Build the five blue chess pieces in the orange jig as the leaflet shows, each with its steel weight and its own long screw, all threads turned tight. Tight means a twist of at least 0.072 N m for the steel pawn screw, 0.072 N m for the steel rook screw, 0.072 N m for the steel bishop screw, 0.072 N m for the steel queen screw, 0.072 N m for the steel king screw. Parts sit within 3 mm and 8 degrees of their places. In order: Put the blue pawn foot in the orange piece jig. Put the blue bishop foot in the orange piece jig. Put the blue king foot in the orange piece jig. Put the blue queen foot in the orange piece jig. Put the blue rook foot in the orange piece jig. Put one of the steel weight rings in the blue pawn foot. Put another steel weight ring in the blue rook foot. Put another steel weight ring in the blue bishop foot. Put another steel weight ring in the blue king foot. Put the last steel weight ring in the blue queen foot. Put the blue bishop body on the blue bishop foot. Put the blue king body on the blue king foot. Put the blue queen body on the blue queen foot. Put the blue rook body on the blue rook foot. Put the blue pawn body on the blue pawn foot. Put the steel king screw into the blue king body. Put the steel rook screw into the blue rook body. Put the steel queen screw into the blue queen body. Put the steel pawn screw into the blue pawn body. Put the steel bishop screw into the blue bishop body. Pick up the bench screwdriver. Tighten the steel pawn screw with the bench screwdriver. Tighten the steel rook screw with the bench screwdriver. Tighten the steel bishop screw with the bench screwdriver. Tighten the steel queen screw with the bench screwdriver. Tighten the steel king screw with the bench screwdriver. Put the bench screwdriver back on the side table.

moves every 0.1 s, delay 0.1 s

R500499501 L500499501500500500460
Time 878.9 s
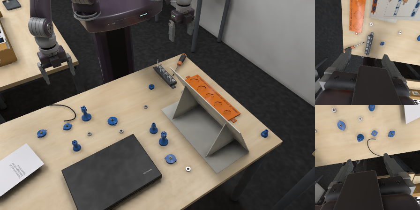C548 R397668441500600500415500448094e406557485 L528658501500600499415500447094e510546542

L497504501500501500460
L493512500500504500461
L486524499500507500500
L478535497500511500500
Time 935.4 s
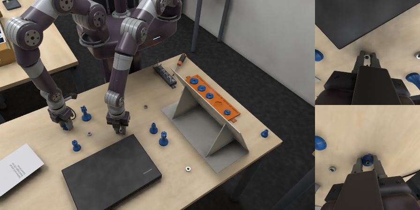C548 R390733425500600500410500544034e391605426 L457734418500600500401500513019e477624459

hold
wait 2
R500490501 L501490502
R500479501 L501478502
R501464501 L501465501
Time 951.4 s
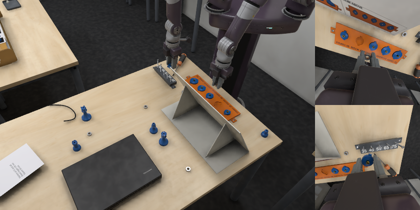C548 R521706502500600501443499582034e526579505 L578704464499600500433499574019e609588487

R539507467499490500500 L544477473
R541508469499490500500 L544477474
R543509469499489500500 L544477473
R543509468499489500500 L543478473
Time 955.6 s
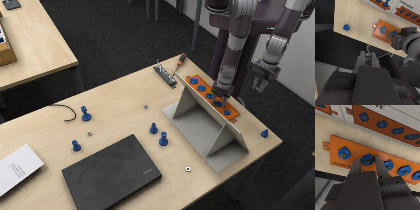C548 R578728460500600500412500548044e578599468 L611687442500600500433500574019e633572476

R494455504 L487516503
R484460510 L477530504
R473473517501499500500 L469540504
R460487523501498500500 L465546505499499501500
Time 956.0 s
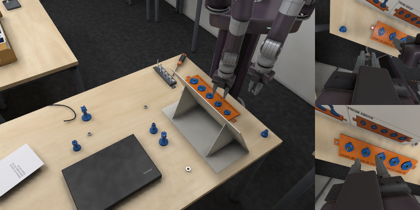C548 R573712462500600499412500548044e572584472 L605697443501600501433500574019e625583474

R453497527501497500492 L465545505
R450503529500497500500 L467544506
R449504530500497500500 L471540505
R450504530500497500500 L481529503
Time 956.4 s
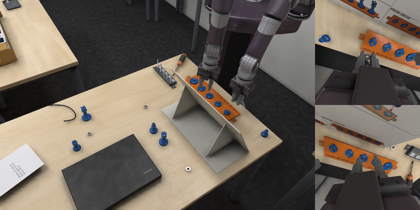C548 R553710472500600500410500544036e552583477 L591716445501600500432500573019e615602474

R450504529 L491518502
R450504528501498501500 L497508501500499501500
R449503526501497501500 L500502501
R450503522500497501500
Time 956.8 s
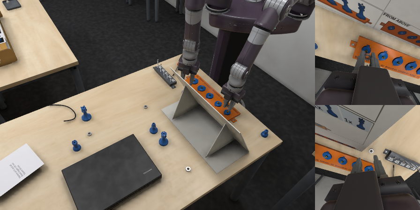C548 R532712484501600500409501541036e531585487 L586723445500600500431500573019e614607474

R451503515500497501500
R453504505500497501500
R455503494500497501500
R457503482500497501500
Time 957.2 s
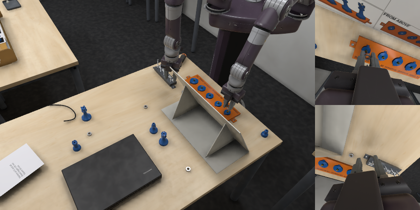C548 R512714489500600500407500537036e519588496 L586723445500600500431500573019e614607474

R460503473500497501500
R465503463500497501500
R468503456500497501500
R469503453
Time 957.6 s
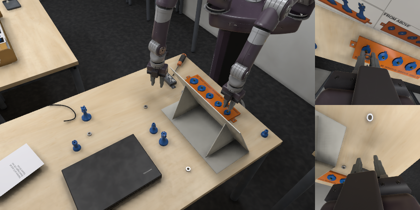C548 R495716476500600500405500532036e517596493 L586723445500600500431500573019e614607474

R472504455499498500500
R478509463499498500500
R485515474499498501500
R492517486
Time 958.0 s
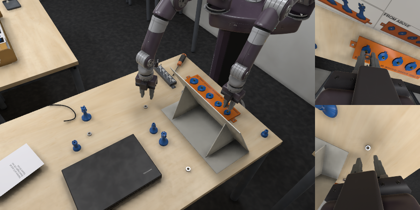C548 R484719459501600501404501530036e517610488 L586723445500600500431500573019e614607474

R498514495
R501508499
R501502500
hold
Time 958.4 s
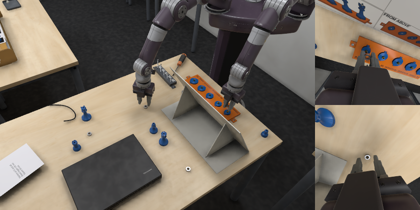C548 R483724456500600500404500529036e517615488 L587723445500600500431500573019e614607474

hold
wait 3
R502505503 L502506500
R503512505 L503512499
R504516505 L503513498
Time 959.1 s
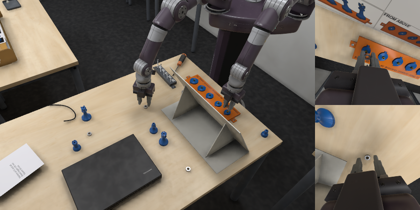C548 R483726457500600500404500529036e517617488 L587724445500600500431500573019e614610474

R503516503 L502510499
R502514502 L502509501
R501511502 L502507501
R500505501 L501503501
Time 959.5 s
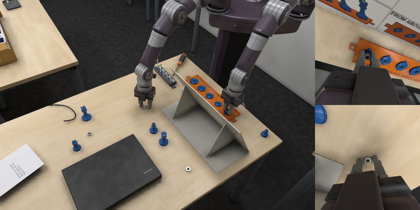C548 R483733457500600500404500529036e517623488 L587729444500600500431500573019e614614473

hold
hold
hold
R501500501 L501500500500500500510
R501499501 L501500501500500500509
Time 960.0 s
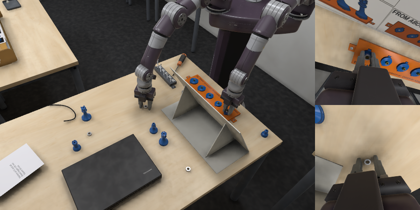C548 R483734458500600500404500529036e517623488 L587730444500600500431500573019e614614473

R501498501 L501499501
hold
hold
hold
R501498500500500500464
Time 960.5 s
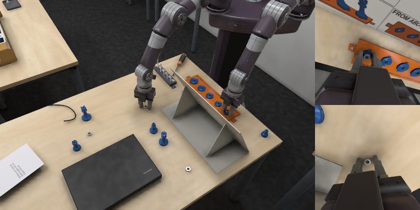C548 R483733458500600500404500529036e517623488 L587730444500600500431500573028e614614473

hold
R501499501
hold
hold
hold
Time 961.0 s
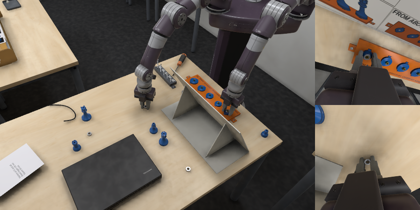C548 R483733458500600500404500529019e517623488 L587730444500600500431500573028e614614473

R501492501 L501490501
R501484501 L501480501
R501474501 L501465500
R502470501 L501454501
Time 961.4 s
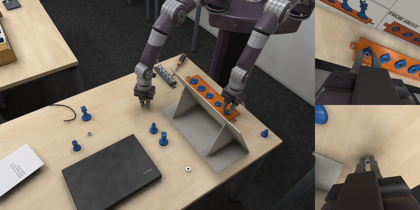C548 R483728458500600500404500529019e517617488 L587722444500600500431500573028e614607474

R502474501 L501447501
R501483501 L501446501
R501491501 L501449501
L501456501
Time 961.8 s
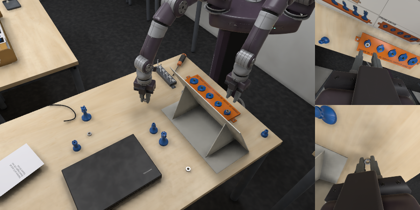C548 R483721458500600500404500529019e517610488 L587701444499600500431500573028e617588477

L501469501
L501479501
L502490501
L501496500
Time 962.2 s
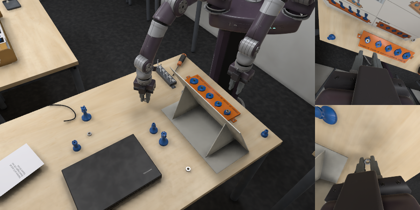C548 R484720458500600500404500529019e517610488 L587691444500600500431500573028e619581479

hold
hold
hold
B500501497
B501503491
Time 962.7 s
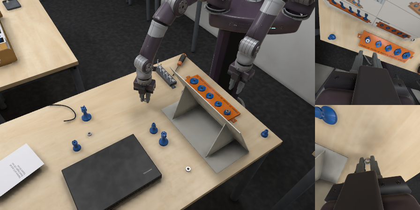C548 R483720458500600500404500529019e517610488 L587691444500600500431500573028e619582479

B502506483
B502508476
B503510469
B503512463
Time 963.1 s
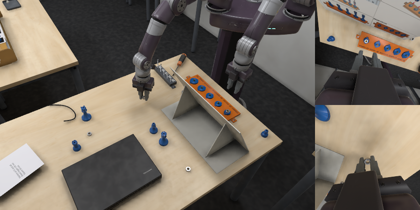C548 R481720464500600500406500534019e516609494 L584691445500600501436500576028e618582478

B504514457
B504516451
B505518445
R501499500 B506520439
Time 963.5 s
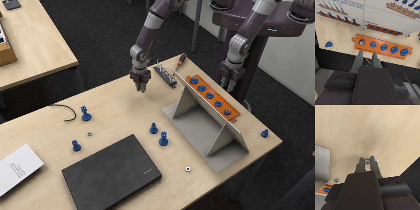C548 R477721481500600500411500546019e515609507 L576691449500600500446500584028e614582476

B507522434
B507523430
B508524426
B508525422
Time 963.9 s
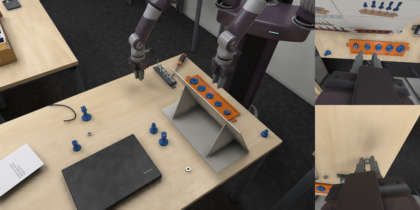C548 R474721506500600500422500563019e518610525 L566691455500600500464500593028e608582475

B508526420
B509528416
B509528415
B509528413
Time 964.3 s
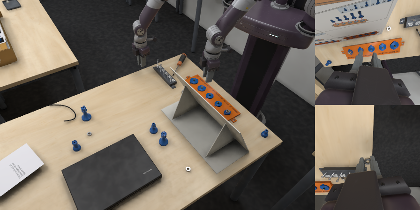C548 R479721537500600500439500579019e525610545 L555691466500600500487500599028e601582475

B509528411
B509528413
B509529413
B510529412
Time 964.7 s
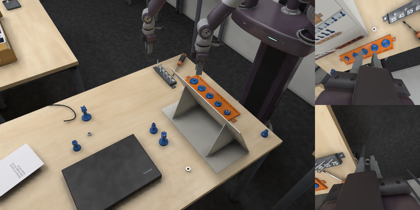C548 R491721569500600500461500592019e538610564 L547691480500600500512500599028e593582478

B509528415
B509527418
B508526420
B508524423
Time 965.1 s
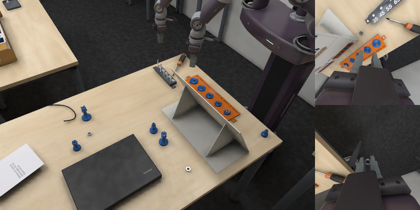C548 R510721594500600500485500599019e554610579 L543691495500600500536500593028e587582481

B508524425
B507523430
B506521435
B506520440
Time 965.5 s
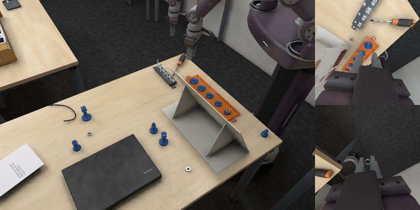C548 R531721613500600500506500600019e570610588 L542691508500600500555500583028e582582486

B506518445
B505516451
B504514457
B503512463
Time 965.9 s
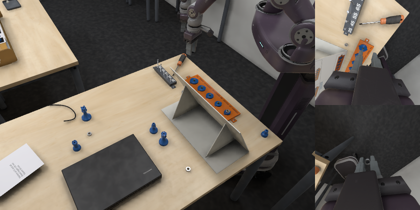C548 R548721623500600500522500598019e583610592 L543691518500600500567500574028e580582489

B502510470
R501498499 B502508477
B502505484
B501503491
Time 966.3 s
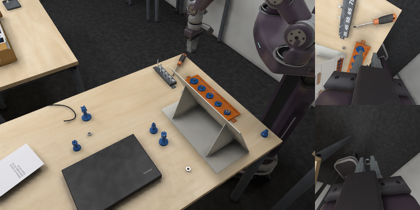C548 R558720627500600500530500596019e589610593 L545691523500600500573500568028e579582491

hold
hold
hold
hold
